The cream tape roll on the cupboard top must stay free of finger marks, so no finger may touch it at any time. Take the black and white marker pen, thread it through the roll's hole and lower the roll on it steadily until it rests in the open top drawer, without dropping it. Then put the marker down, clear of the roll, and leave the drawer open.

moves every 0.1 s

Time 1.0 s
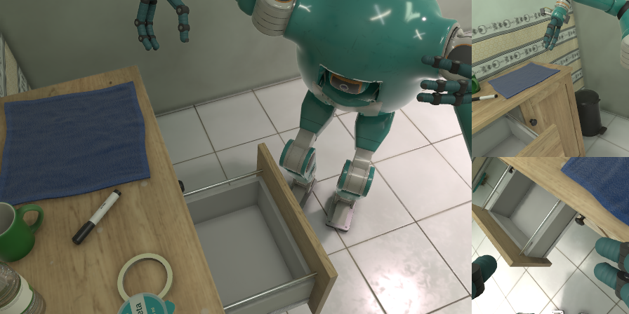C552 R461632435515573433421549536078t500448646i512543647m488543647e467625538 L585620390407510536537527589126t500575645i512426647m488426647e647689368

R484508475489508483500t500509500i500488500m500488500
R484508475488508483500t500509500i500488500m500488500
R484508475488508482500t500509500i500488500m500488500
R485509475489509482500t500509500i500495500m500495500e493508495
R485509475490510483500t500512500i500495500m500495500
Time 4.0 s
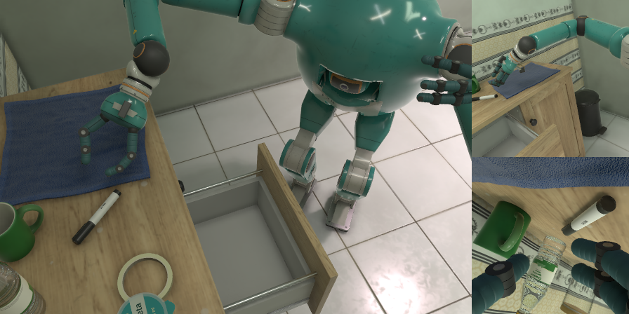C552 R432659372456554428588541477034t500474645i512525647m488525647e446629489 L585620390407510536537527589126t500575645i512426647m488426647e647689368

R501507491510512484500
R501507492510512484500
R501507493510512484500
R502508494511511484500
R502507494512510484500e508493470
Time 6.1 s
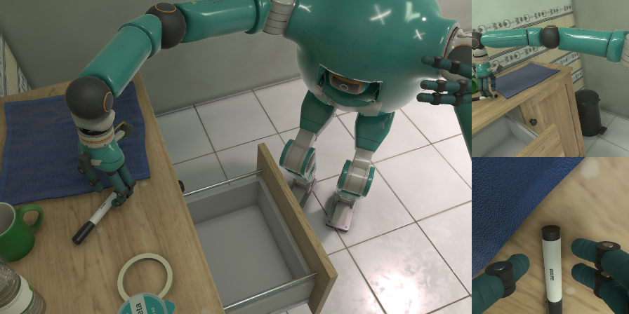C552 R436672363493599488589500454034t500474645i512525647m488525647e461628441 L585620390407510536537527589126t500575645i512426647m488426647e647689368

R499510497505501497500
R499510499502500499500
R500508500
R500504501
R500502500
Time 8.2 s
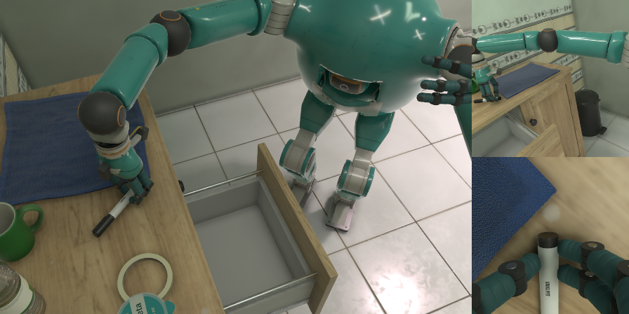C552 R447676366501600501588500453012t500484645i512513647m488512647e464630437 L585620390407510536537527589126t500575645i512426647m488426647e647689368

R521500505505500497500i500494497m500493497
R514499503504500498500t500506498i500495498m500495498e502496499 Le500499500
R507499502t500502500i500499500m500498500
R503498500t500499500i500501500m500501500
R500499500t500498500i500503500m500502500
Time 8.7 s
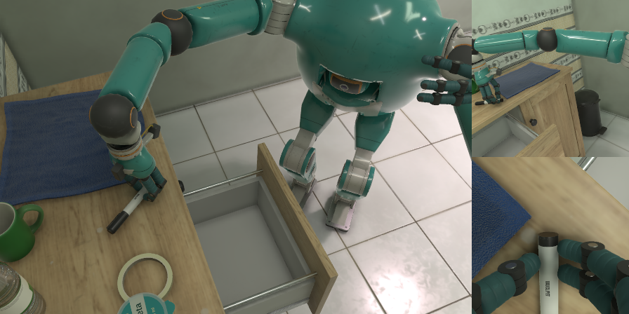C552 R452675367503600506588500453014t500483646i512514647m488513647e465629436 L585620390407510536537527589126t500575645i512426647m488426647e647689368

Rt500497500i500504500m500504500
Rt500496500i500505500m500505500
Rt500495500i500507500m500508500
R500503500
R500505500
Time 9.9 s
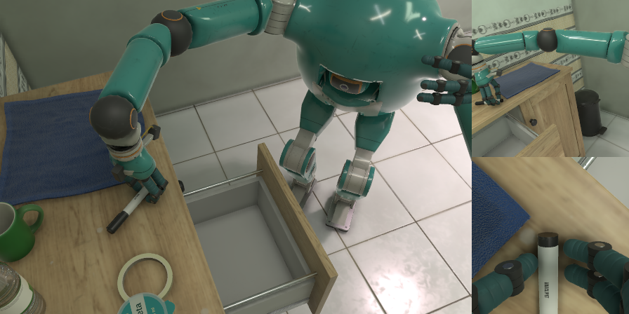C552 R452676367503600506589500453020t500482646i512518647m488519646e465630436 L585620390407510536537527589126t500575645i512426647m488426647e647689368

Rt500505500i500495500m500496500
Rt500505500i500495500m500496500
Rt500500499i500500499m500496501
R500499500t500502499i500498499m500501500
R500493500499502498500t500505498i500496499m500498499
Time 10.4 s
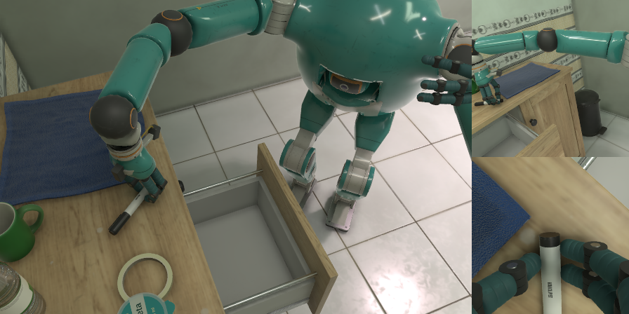C552 R452676367503600506589500453014t500484646i512516647m488515647e465629436 L585620390407510536537527589126t500575645i512426647m488426647e647689368

R502486499498504496500t500509497i500493498m500496498
R507481496497507494500t500510497i500492498m500493498
R513482493497510493500
R517487490497512492500
R520492488497514492500
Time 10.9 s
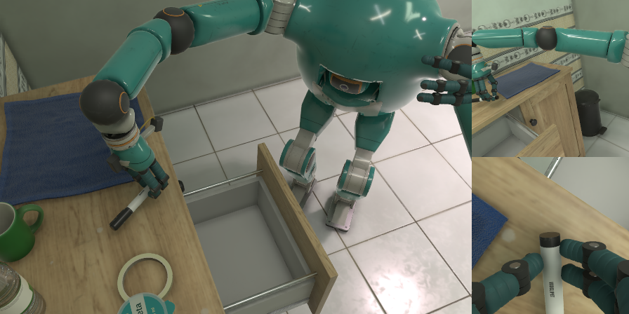C552 R457668365515599500580488441012t500486646i512515647m488515647e467627435 L585620390407510536537527589126t500575645i512426647m488426647e647689368

R521494486496516492500m500494497
R521495486495516492500
R521496486495516492500e496499505
R521496485495516492500
R520495484494516492500
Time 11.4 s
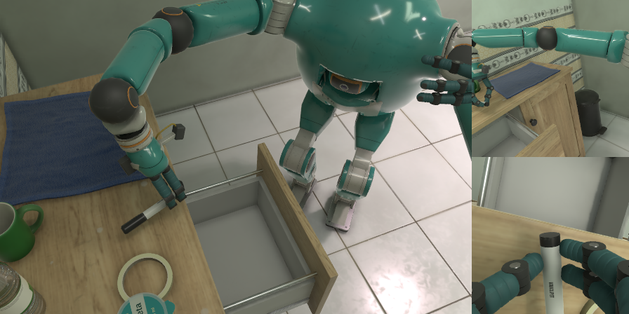C552 R469665357527595486556472422012t500486646i512515647m488515646e466628436 L585620390407510536537527589126t500575645i512426647m488426647e647689368

R518496484494516492500
R517496484494516493500
R517496484494516493500
R516495483494516493500
R513495482494516493500
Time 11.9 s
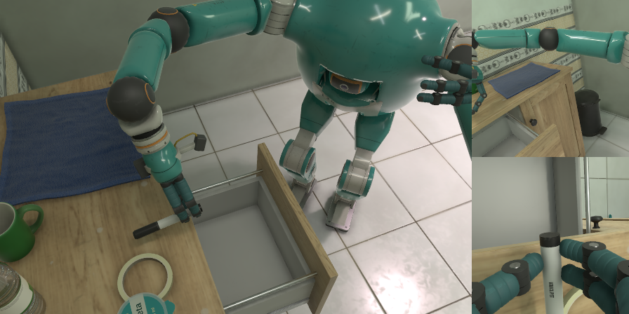C552 R479662347533589467527458413012t500486646i512515647m488515646e463629438 L585620390407510536537527589126t500575645i512426647m488426647e647689368

R511496482494516493500
R510495481494516492500
R508495481495516491500e500500501
R506495480495515491500e501499500
R504494481495514491500
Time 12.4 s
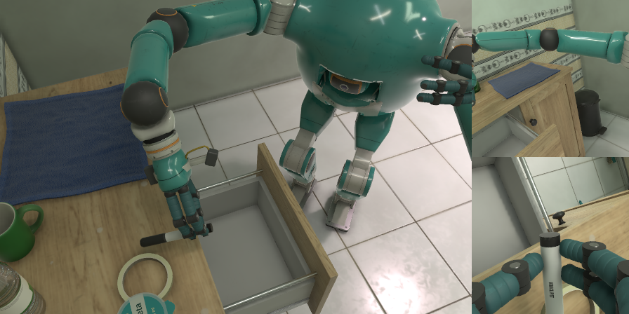C552 R483659336533579449493448415012t500486646i512515647m488515646e463630439 L585620390407510536537527589126t500575645i512426647m488426647e647689368

R502494481496514490500
R500494481496514490500
R498495481496514490500
R497495482495513489500
R495495483495513488500
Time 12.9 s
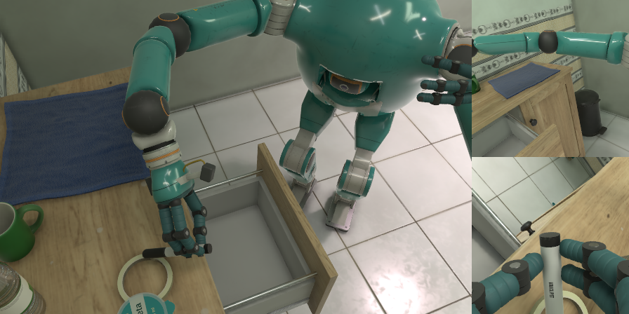C552 R483656326533569435462447424012t500486646i512515647m488515646e464632437 L585620390407510536537527589126t500575645i512426647m488426647e647689368

R493495483495513488500
R493496484495513489500
R493496486495512490500
R494497488495510491500
R495498492496508493500
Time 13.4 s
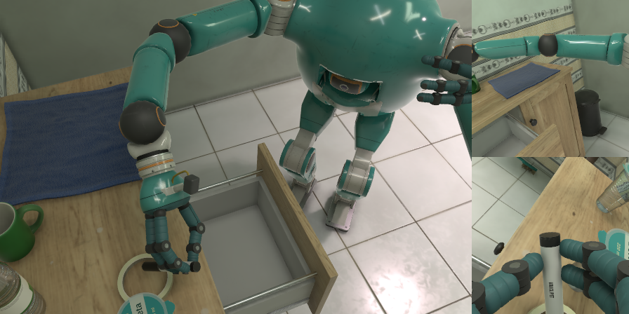C552 R479653318530556423436452440012t500486646i512515647m488515646e464635436 L585620390407510536537527589126t500575645i512426647m488426647e647689368

R497499495497505496500
R498499497
R499500499499501500500
R500500500
hold
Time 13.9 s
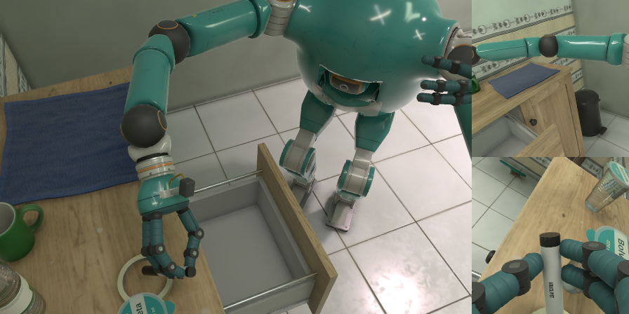C552 R478653316528553420431452445012t500486646i512515647m488515646e463636436 L585620390407510536537527589126t500575645i512426647m488426647e647689368

hold
R501502501500500498500
R502505502500501496500e497501503
R502509502500501496500e497500503
R504511502500501497500e496504505
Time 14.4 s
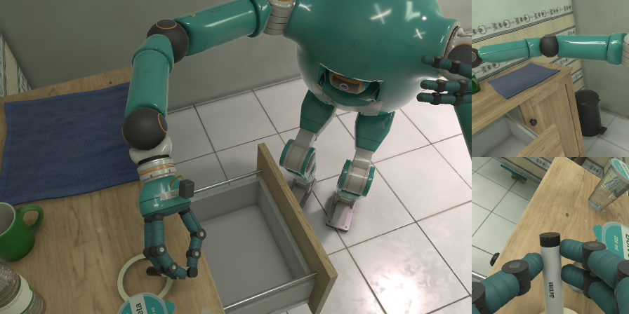C552 R479655317530551419429456446012t500486646i512515647m488515646e462636438 L585620390407510536537527589126t500575645i512426647m488426647e647689368

R507510503e496504504
R508508504
R510500503500501500500
R512501504500502500500
R515500503500504500500
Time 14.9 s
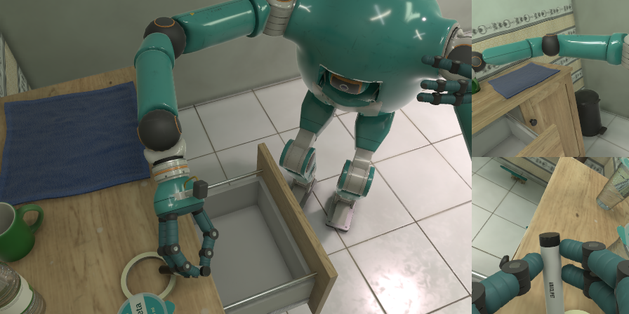C552 R484658319528551419427456448012t500486646i512515647m488516646e461636440 L585620390407510536537527589126t500575645i512426647m488426647e647689368

R517500504500506500500
R519499504500507500500
R519499504500507500500
R518500503500507500500e505484499
R518500503500507500500e506483499
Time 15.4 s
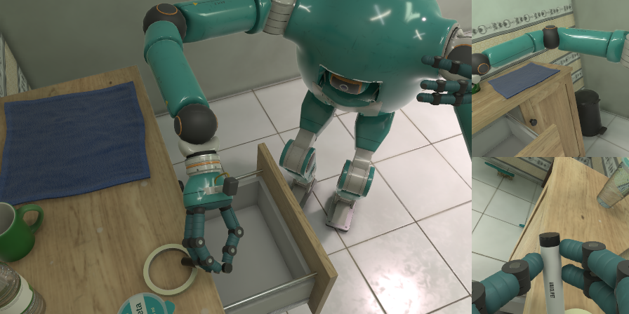C552 R494658320517551416421456457012t500486646i512515647m488516646e462628441 L585620390407510536537527589126t500575645i512426647m488426647e647689368

R518500504500507499500e506489496
R518500504500507499500e505494496
R516500504500507500500e505495496
R515498503500505500500
R513500504
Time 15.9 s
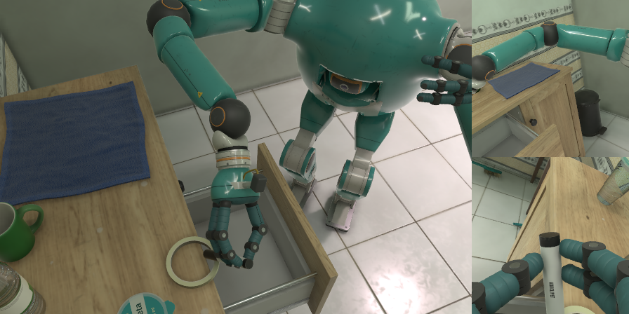C552 R503657322508551415417456466012t500486646i512515647m488516646e464624439 L585620390407510536537527589126t500575645i512426647m488426647e647689368

R510500503
R505500502
R502500501
hold
hold
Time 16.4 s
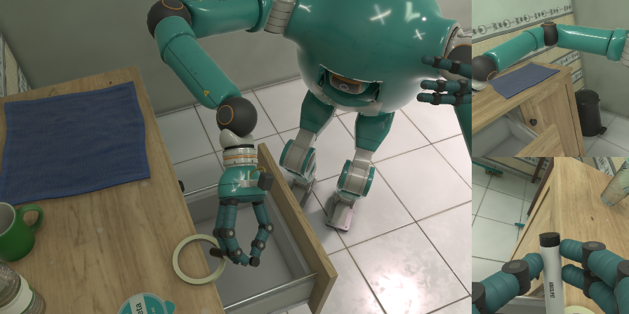C552 R505658323508552415417457466012t500486646i512515647m488515646e465624439 L585620390407510536537527589126t500575645i512426647m488426647e647689368

hold
R501498498501500501500
R503496497503499503500
R506494495505499505500
R509495495507498507500i500492497m500494499
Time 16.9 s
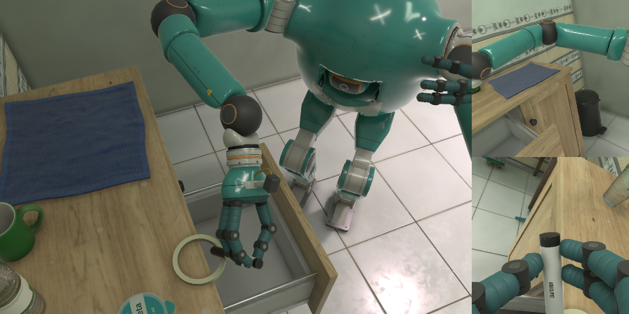C552 R507656322506556418419454462012t500486646i512515647m488515646e467622436 L585620390407510536537527589126t500575645i512426647m488426647e647689368

R513500493508496508500
R516507493509494509500
R518510493510493510500
R519511494510493510500
R519511494510492510500e526496482
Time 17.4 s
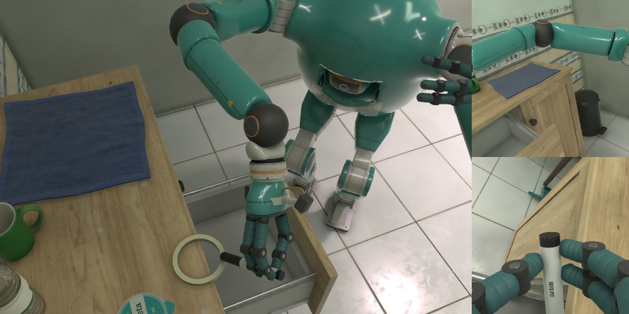C552 R516661318505571430434450445012t500486646i512514647m488515647e478620427 L585620390407510536537527589126t500575645i512426647m488426647e647689368

R519512495510492511500e528498481
R517514496509493511500e526501483
R513519498509495511500
R508522498509496511500
R506525499510497511500
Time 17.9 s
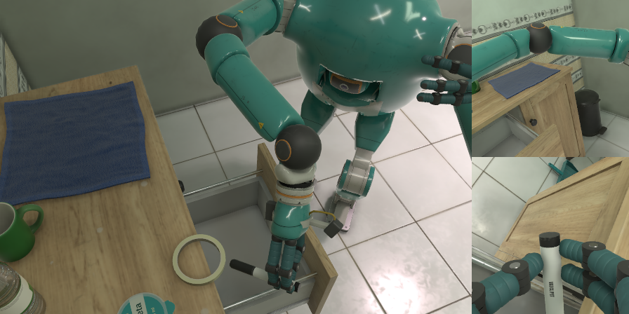C552 R523671317496583444451449429012t500486646i512514647m488515647e492621418 L585620390407510536537527589126t500575645i512426647m488426647e647689368

R505527500510497511500
R503526501509497511500
R498522503508498510500
R493517505506499508500
R486510507503499504500
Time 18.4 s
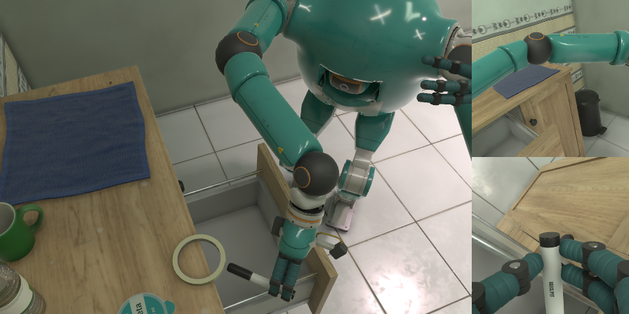C552 R522683319483588456463453420012t500486646i512514647m488515647e501627413 L585620390407510536537527589126t500575645i512426647m488426647e647689368

R482503509
R480498509500500500500e481494509
R482497508e486492507
R489493505
R496489502
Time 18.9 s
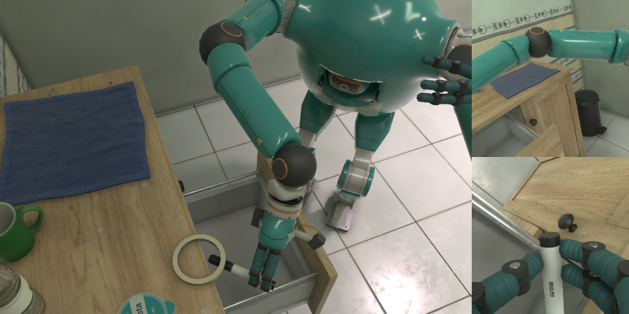C552 R514681323483588456463453420012t500486646i512514647m488515647e493624416 L585620390407510536537527589126t500575645i512426647m488426647e647689368

R499485500
R498482500
R494480501500497500500
R490480502501495500500
R487481503501494500500
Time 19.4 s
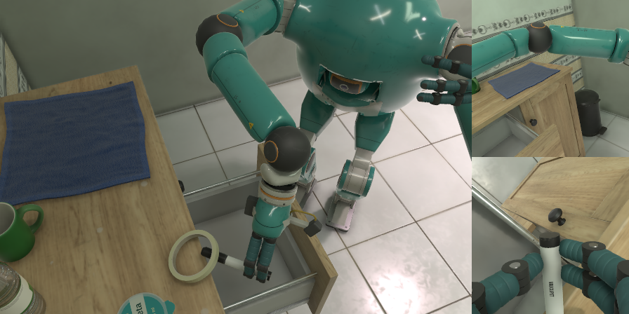C552 R510671323486588456467454418012t500486646i512514647m488515647e492621418 L585620390407510536537527589126t500575645i512426647m488426647e647689368

R485481503500493500500
R483482503500493500500
R482484504500493500500
R482486504500494500500
R481490504500495500500
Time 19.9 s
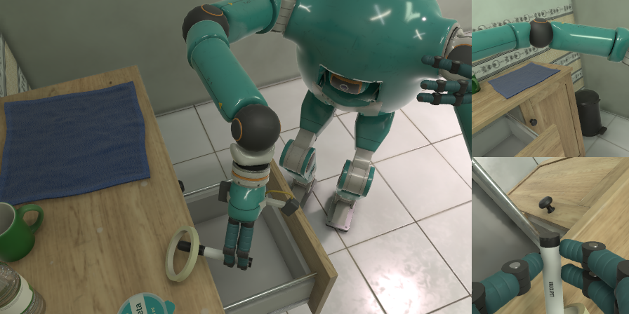C552 R501662325491588454478453415012t500486646i512514647m488515647e485618423 L585620390407510536537527589126t500575645i512426647m488426647e647689368

R480494505500496500500e489497507
R480496505501497500500
R480496505500497500500
R482497504500498500500t500508497m500493497
R484495503
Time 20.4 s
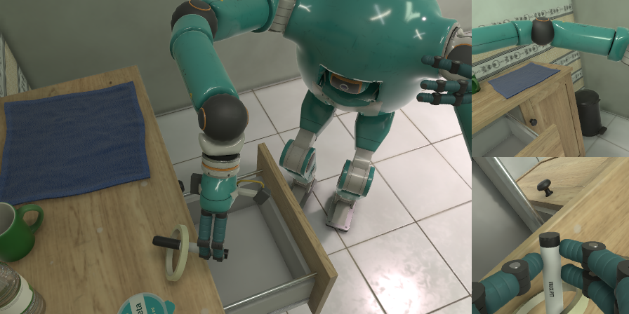C552 R491660328494588453482453414012t500486646i512514647m488515646e479618427 L585620390407510536537527589126t500575645i512426647m488426647e647689368

R487494502
R490491501500500500500
R493488500
R496486500500500499500
R498487500
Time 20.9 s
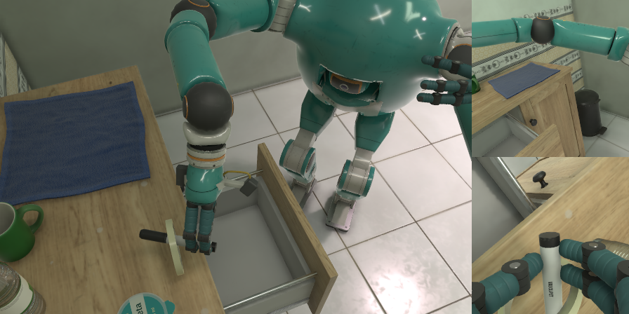C552 R487654328495588453482453414012t500486646i512514647m488515646e479617428 L585620390407510536537527589126t500575645i512426647m488426647e647689368

R499492500
R500497500500500500500
R500500500
hold
hold
hold
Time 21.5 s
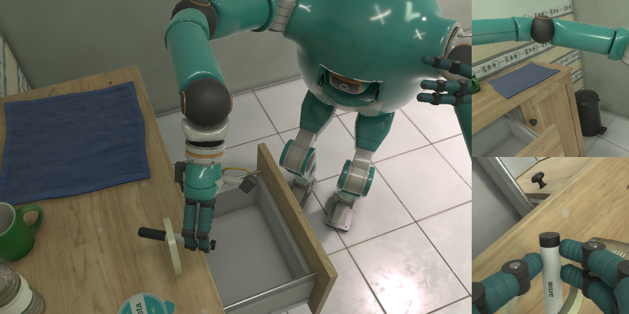C552 R487653328495588453482453414012t500486646i512514647m488515646e479617428 L585620390407510536537527589126t500575645i512426647m488426647e647689368

R502500501500502500500
R505500502501504500500
R510499503502507499500
R513500504502510499500
R515500505502512499500e510491497
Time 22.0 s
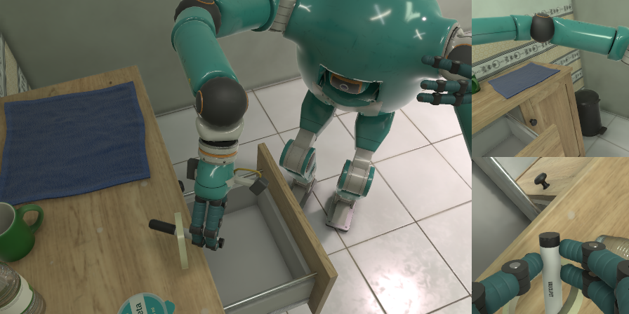C552 R491653330491590457470456415012t500486646i512514647m488515646e481615427 L585620390407510536537527589126t500575645i512426647m488426647e647689368

R516500506503514499500e514490495
R517499506503514499500
R516500506503514499500
R515500507503515498500
R515500508503515498500
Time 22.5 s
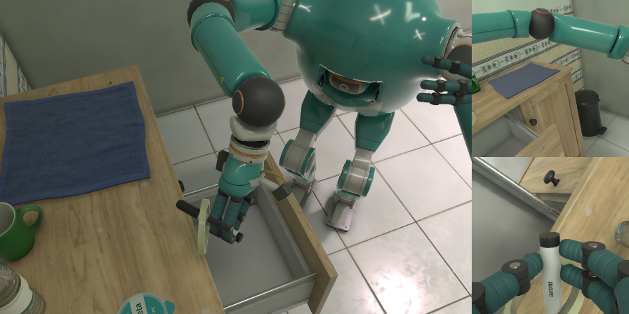C552 R499653333483592466447462424012t500486646i512514647m488515646e488612424 L585620390407510536537527589126t500575645i512426647m488426647e647689368

R514500508503515498500
R513500508503515498500
R512500509503514497500
R512500509502514497500
R511500510502515497500
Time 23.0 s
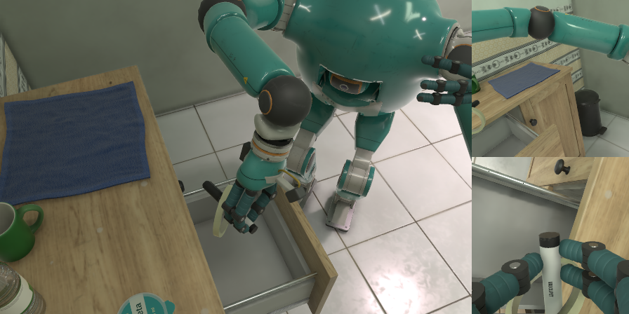C552 R506654338479595476427469440012t500486646i512514647m488515646e494610422 L585620390407510536537527589126t500575645i512426647m488426647e647689368

R511502511502515497500e507495499
R509507510503514496500e505498499
R507514509503513494500e500503498
R504528506504512493500
R501538503505510491500
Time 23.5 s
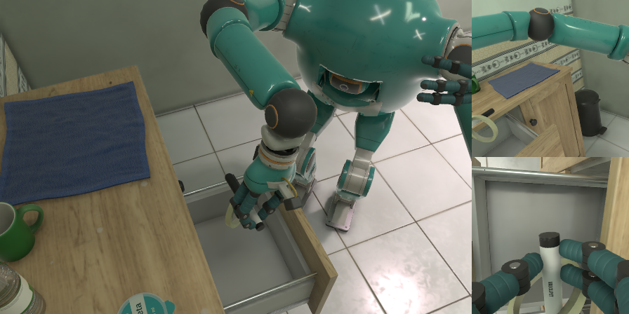C552 R510663343485598487411480458012t500486646i512514647m488515646e495612421 L585620390407510536537527589126t500575645i512426647m488426647e647689368

R500545500505507490500
R497546498504505491500
R497547497503503491500e491524496
R498545496502503492500e492525497
R500543495500502494500e493524496
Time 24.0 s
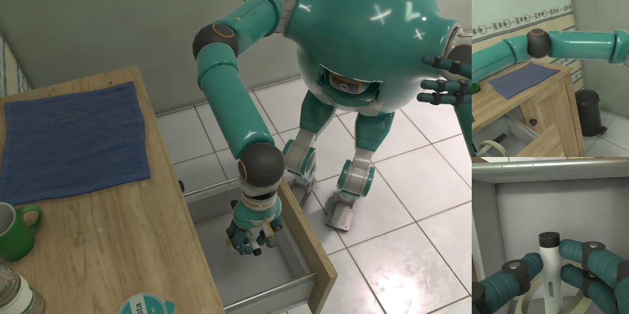C552 R509685342499600493406497465012t500486646i512514647m488515646e490625418 L585620390407510536537527589126t500575645i512426647m488426647e647689368

R502541494498501496500e494522498
R502537494496500498500e494518499
R502535496496500498500e493516501
R500530499495500498500
R499524503495500498500
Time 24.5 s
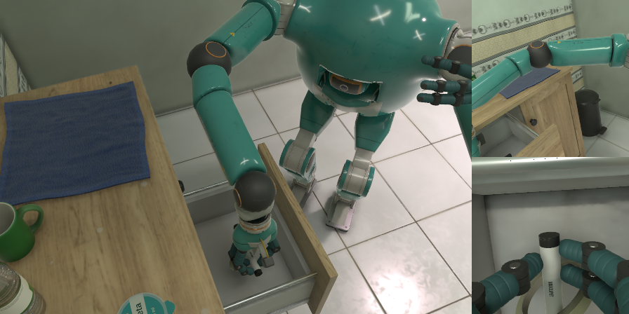C552 R510706339505599486406500466012t500486646i512514647m488515646e486635417 L585620390407510536537527589126t500575645i512426647m488426647e647689367

R497518507495499498500
R496515511495499498500
R495510515496500499500i500494497
R494505518497500499500
R493503519
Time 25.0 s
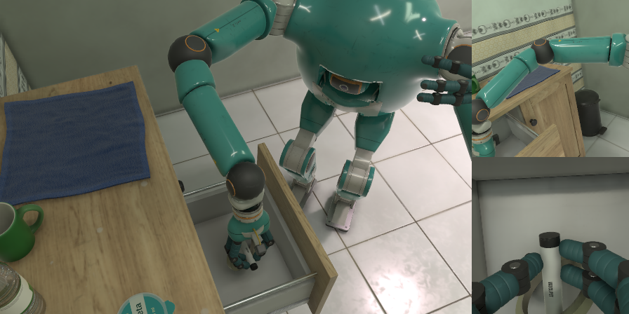C552 R508711345507598479406499466012t500486646i512514646m488515646e476636424 L585620390407510536537527589126t500575645i512426647m488426647e647689367

R492503519499500499500
R494503516
R495502513
R497501507
hold
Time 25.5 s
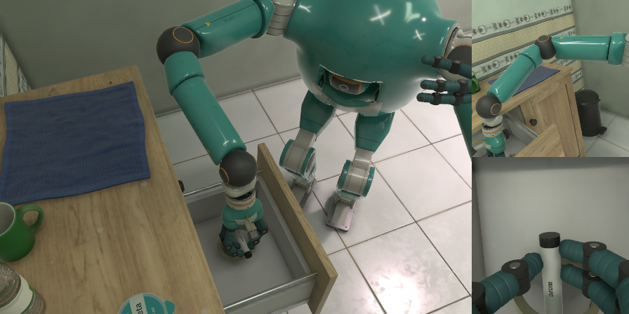C552 R505713353507597478406499466012t500486646i512514646m488515646e469635430 L585620390407510536537527589126t500575645i512426647m488426647e647689367

R500500500
hold
R500501500
R498504501501500499500
R495508502502500498500
R495513504e498505501
